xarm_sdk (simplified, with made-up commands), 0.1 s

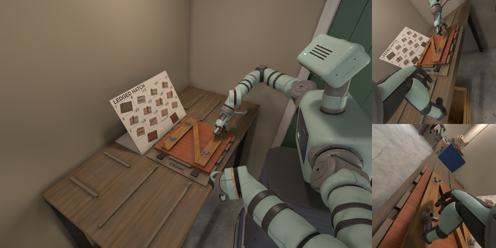R 441 -127 62, 3 1 -100, 49 87 2, 26, tips 13 13 91, 13 66 92, 5 37 62. L 394 252 122, 0 0 -100, -64 77 0, 27, tips 13 -12 91, 13 -67 91, 6 -37 62. Base. Camera 381 670 713, 23 -77 -60, -95 -30 1
right.set_servo_cartesian([441.1, -127.3, 62.2, 178.6, 1.2, 150.8])
right.set_gripper_position(276)
right.move_thumb(12.9, 12.7, 91.0)
right.move_index(13.4, 66.3, 91.9)
right.move_middle(5.5, 36.5, 62.0)
left.set_servo_cartesian([393.7, 252.1, 121.9, 179.9, 0.0, -140.3])
left.set_gripper_position(285)
left.move_thumb(13.0, -12.1, 90.8)
left.move_index(13.0, -66.9, 91.4)
left.move_middle(5.6, -36.7, 62.4)
base.move(0.0, 0.0, 0.0)

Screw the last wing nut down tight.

right.set_servo_cartesian([440.7, -126.5, 64.8, 178.6, 1.2, 150.8])
right.set_gripper_position(347)
right.move_thumb(12.9, 5.7, 94.0)
right.move_index(12.4, 72.3, 94.9)
right.move_middle(5.5, 36.6, 62.1)
left.set_servo_cartesian([393.6, 252.1, 121.9, 180.0, 0.0, -140.3])
left.move_thumb(13.8, -12.2, 91.0)
left.move_index(13.4, -67.4, 91.1)
left.move_middle(5.6, -36.7, 62.5)
base.move(-0.1, 0.1, 0.0)
